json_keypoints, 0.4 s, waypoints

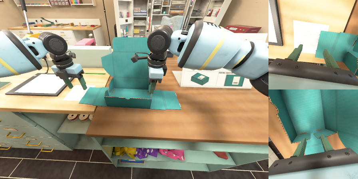R 558 -82 942, 8 0 -100, 100 -6 8, 49. L 585 298 918, 0 -1 -100, -14 -99 1, 70. Base. Head 0 42. Camera 225 0 1221, 74 0 -67, 0 -100 0
{"right": {"points": [548.4, -82.8, 1061.4, 523.2, -80.4, 939.1, 591.8, -84.6, 944.3]}, "left": {"points": [585.1, 299.2, 1038.1, 578.5, 253.3, 918.6, 590.9, 342.9, 917.7]}, "base": [0.0, 0.0, 0.000], "head": [0.000, 0.734]}

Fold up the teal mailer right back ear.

{"right": {"points": [551.5, -83.2, 1048.0, 523.1, -81.3, 926.3, 592.8, -85.5, 930.1]}, "left": {"points": [589.6, 299.2, 1026.8, 585.5, 273.3, 907.1, 593.0, 323.2, 906.6]}, "head": [0.002, 0.734]}
